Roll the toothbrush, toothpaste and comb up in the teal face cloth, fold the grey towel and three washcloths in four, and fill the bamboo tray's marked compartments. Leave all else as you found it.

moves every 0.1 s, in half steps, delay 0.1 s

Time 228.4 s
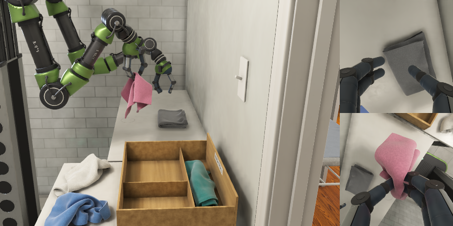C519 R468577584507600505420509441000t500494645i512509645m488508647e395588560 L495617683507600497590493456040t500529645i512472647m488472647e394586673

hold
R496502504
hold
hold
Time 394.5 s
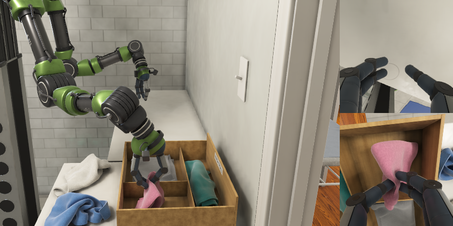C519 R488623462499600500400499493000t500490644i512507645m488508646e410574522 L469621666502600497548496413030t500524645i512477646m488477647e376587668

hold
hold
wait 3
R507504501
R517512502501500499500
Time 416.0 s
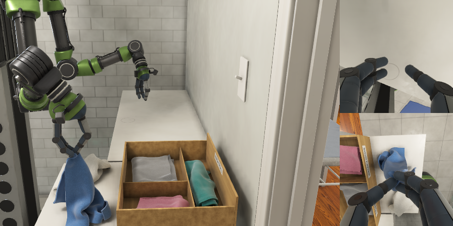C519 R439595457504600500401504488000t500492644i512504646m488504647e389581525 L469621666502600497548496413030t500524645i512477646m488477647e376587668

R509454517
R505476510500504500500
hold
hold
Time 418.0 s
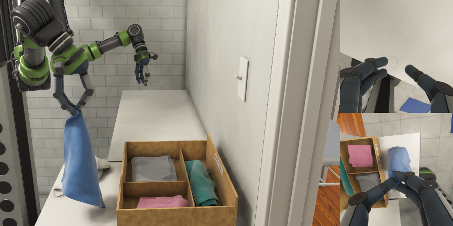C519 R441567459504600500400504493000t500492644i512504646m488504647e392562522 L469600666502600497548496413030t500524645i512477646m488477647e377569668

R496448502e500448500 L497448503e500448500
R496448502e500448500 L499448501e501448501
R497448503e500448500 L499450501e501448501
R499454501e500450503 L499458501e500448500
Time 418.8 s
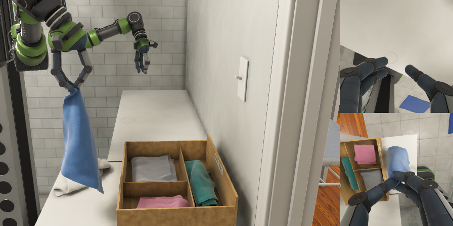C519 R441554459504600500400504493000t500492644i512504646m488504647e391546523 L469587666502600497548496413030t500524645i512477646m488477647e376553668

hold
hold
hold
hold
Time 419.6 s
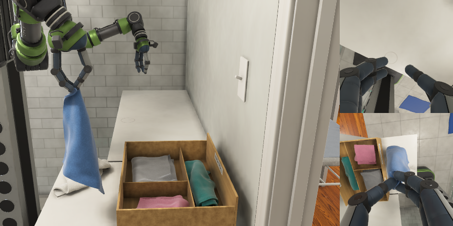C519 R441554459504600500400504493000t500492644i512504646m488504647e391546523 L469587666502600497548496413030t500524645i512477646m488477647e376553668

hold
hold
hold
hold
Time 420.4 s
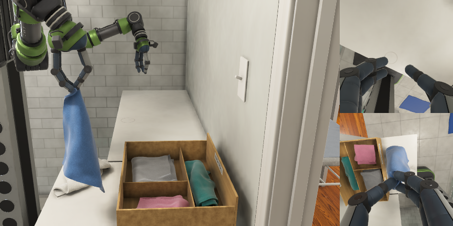C519 R441554459504600500400504493000t500492644i512504646m488504647e391546523 L469587666502600497548496413030t500524645i512477646m488477647e376553668

hold
hold
hold
hold
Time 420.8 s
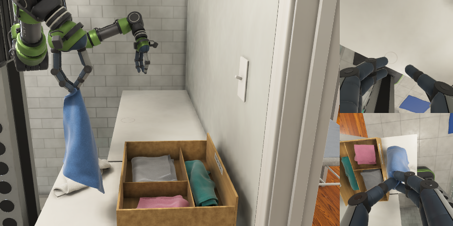C519 R441554459504600500400504493000t500492644i512504646m488504647e391546523 L469587666502600497548496413030t500524645i512477646m488477647e376553668

hold
hold
hold
hold
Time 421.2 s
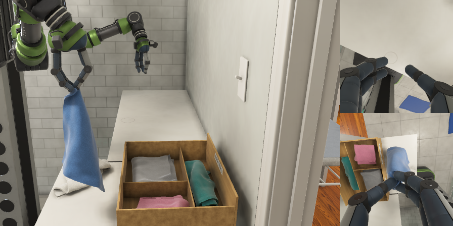C519 R441554459504600500400504493000t500492644i512504646m488504647e391546523 L469587666502600497548496413030t500524645i512477646m488477647e376553668

hold
hold
hold
hold
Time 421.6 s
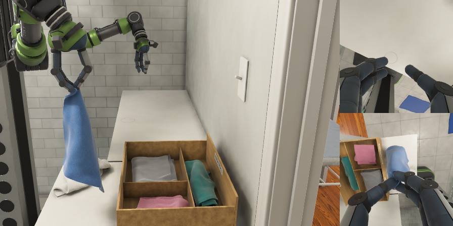C519 R441554459504600500400504493000t500492644i512504646m488504647e391546523 L469587666502600497548496413030t500524645i512477646m488477647e376553668

hold
hold
hold
hold
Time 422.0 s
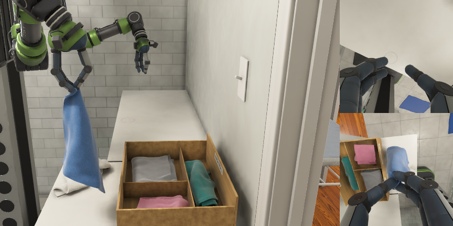C519 R441554459504600500400504493000t500492644i512504646m488504647e391546523 L469587666502600497548496413030t500524645i512477646m488477647e376553668

hold
R501496520 L500502500497496503500t500504500i500496500m500496500
R505496537 L503504500495494509500t500512500i500488500m500488500
R508496556 L507506501492490512500t500515500i500485500m500486500
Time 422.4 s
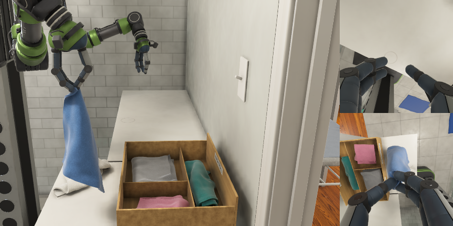C519 R442553461504600500400504493000t500492644i512504646m488504647e391546524 L469587665501600496549496413034t500526645i512475646m488475647e377553668

R512496565 L509506502492488515500t500511500i500489500m500489500
R511496572 L510508501491488516500
R511496577 L508508500490488517500
R510498582503498500500 L508510500488486516500
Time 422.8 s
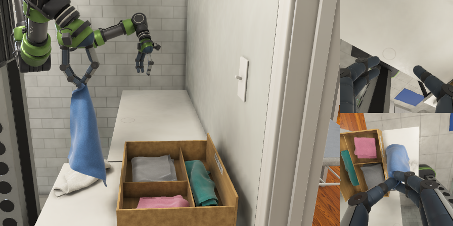C519 R444553471504600500400503493000t500492644i512504646m488504647e390548530 L470588665493599491555497417059t500539645i512463646m488463647e381552669

R510498587 L510508498488486516500
R509498592501496501500 L508508497489486515500
R507498596500494500500 L510508498489488515500
R506498600500492500500 L510510498489488515500
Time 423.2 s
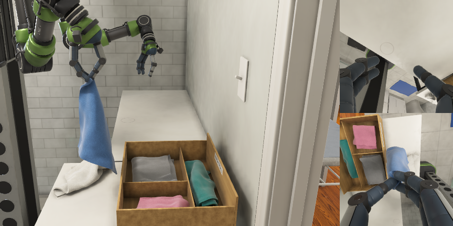C519 R446553486503600500400503491000t500492644i512504646m488504647e388551539 L472590664484597483562497422059t500539645i512463646m488462647e386552670

R505500605501490499500 L510510498488488516500
R505500607501488499500 L510508495487486515500
R507500609501486499500 L510510495487486515500
R508500610500484500500 L510510495485486516500
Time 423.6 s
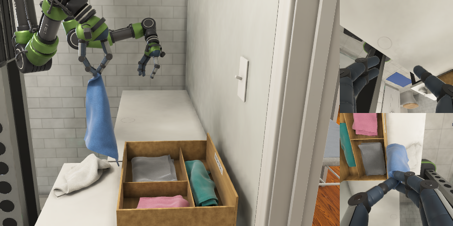C519 R447553504503600500401503485000t500492644i512504646m488504647e383553549 L474592664477594475568497427059t500539645i512463646m488462647e391550672

R510502611501484501500 L510510495485486516500
R511502613503482500500 L510510495484486518500
R514502613501480499500 L513510495484484518500
R515500614501478499500 L512512492481484518500
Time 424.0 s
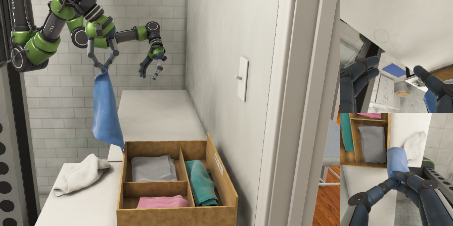C519 R449554523503600501403503475000t500492644i512504646m488504647e377553556 L476594662470588464574498433059t500539645i512463646m488462647e395549673

R517500612501476499500 L512510492481484518500
R518500611503476500500 L511512491480484517500
R521502605503474500500 L511512491480484517500
R525502601501474499500 L509514490480486517500
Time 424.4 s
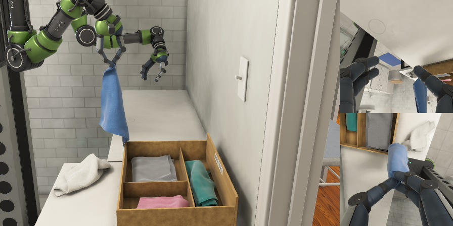C519 R452554543503600501408503462000t500492644i512504646m488504646e372553558 L478596661465580451580499441059t500539645i512462646m488462647e400547675

R530502595501474499500 L509512487479488514500
R536502592501474499500 L508512485481488512500
R541504586503474500500 L506514484481488512500
R545504581503474500500 L506514481482488511500
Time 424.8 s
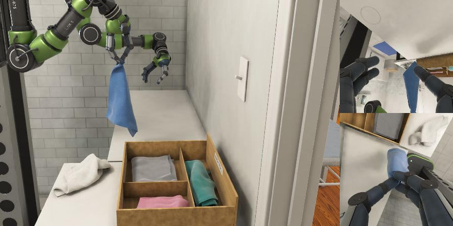C519 R458554559503600501415503448000t500492644i512504646m488504646e374553557 L480598658462570439585500447059t500539645i512462646m488462647e404546677

R548504576503474500500 L505514480482490511500
R549504571501476499500 L505514477483490509500
R548504566501476499500 L505514477483492509500
R548504560501478499500m500476486 L503514479485492508500
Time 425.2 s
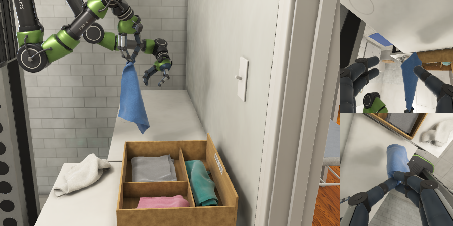C519 R466556572502600502423503436000t500492644i512504646m488504646e382553557 L481600655462560430588500452059t500539645i512462646m488462647e407544678

R546504553501478499500 L502512480485492508500
R543504547501480499500 L502512480486494506500
R539502541501482499500 L502510483487494505500
R527500527 L501506487
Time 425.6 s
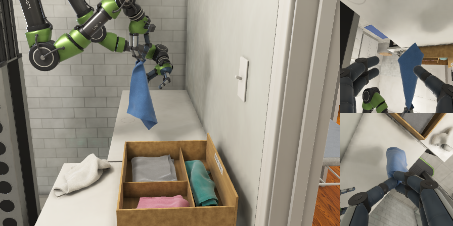C519 R475557582502600502432503427000t500492644i512504646m488504646e391552558 L482603651462552424590500456059t500539645i512462646m488462647e409543679

R512498514500494500500
hold
hold
hold
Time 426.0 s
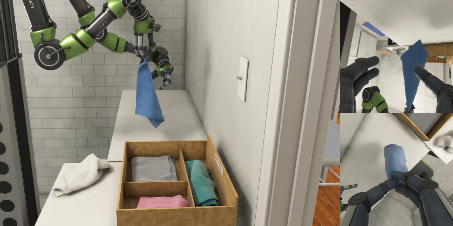C519 R477557584502600502435503424000t500492644i512504646m488503646e395551559 L483603650463550422590500457059t500539645i512462646m488462647e410542679

hold
R499500499
hold
R498502496
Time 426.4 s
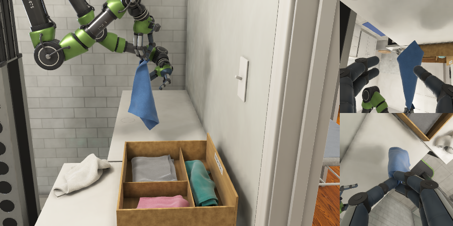C519 R477557584502600502435503424000t500492644i512504646m488503646e395551559 L483603650463550422590500457059t500539645i512462646m488462647e410542679

hold
hold
hold
hold
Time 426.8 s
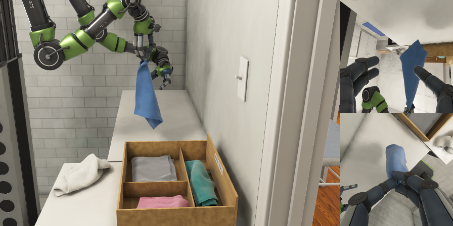C519 R477557584502600502435503424000t500492644i512504646m488503646e394551559 L483603650463550422590500457059t500539645i512462646m488462647e410542679

hold
hold
hold
hold
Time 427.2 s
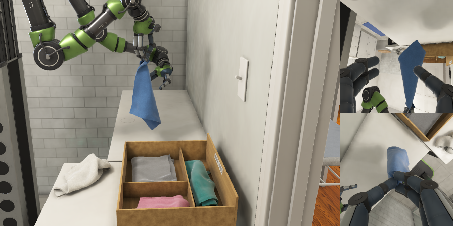C519 R477557584502600502435503424000t500492644i512504646m488503646e394551559 L483603650463550422590500457059t500539645i512462646m488462647e410542679

hold
hold
hold
hold
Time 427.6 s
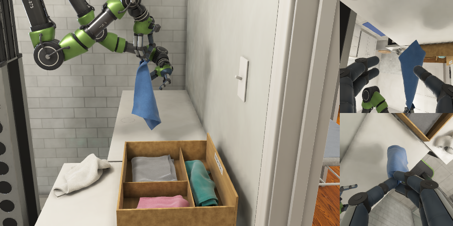C519 R477557584502600502435503424000t500492644i512504646m488503646e394551559 L483603650463550422590500457059t500539645i512462646m488462647e410542679

hold
hold
hold
hold
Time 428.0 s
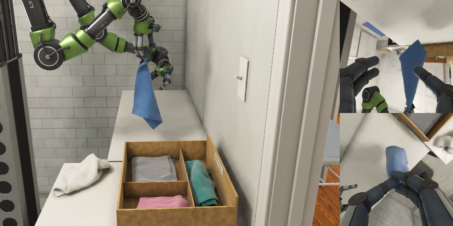C519 R477557584502600502435503424000t500492644i512504646m488503646e394551559 L483603650463550422590500457059t500539645i512462646m488462647e410542679

hold
hold
hold
hold
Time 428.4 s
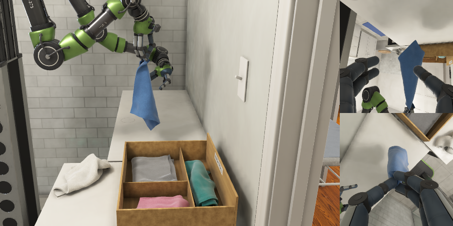C519 R477557584502600502435503424000t500492644i512504646m488503646e394551559 L483603650463550422590500457059t500539645i512462646m488462647e410542679

hold
hold
hold
hold
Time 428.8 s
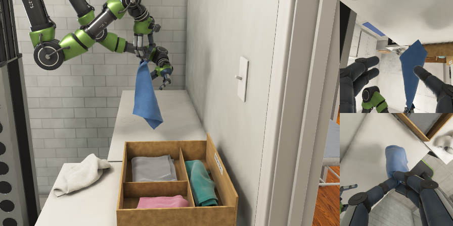C519 R477557584502600502435503424000t500492644i512504646m488503646e394551559 L483603650463550422590500457059t500539645i512462646m488462647e410542679

hold
hold
hold
hold
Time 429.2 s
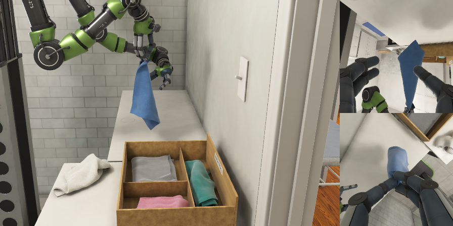C519 R477557584502600502435503424000t500492644i512504646m488503646e394551559 L483603650463550422590500457059t500539645i512462646m488462647e410542679

hold
hold
hold
hold
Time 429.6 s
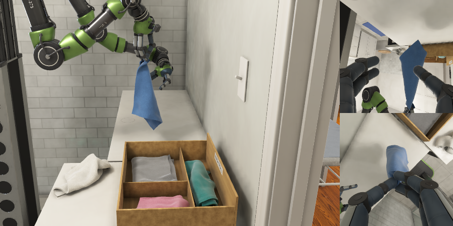C519 R477557584502600502435503424000t500492644i512504646m488503646e394551559 L483603650463550422590500457059t500539645i512462646m488462647e410542679

hold
hold
hold
hold
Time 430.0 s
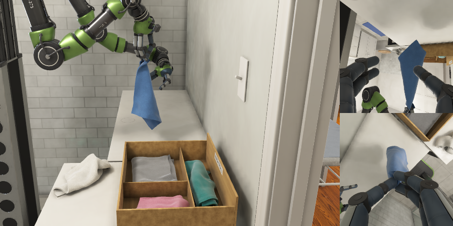C519 R477557584502600502435503424000t500492644i512504646m488503646e394551559 L483603650463550422590500457059t500539645i512462646m488462647e410542679

hold
hold
hold
hold
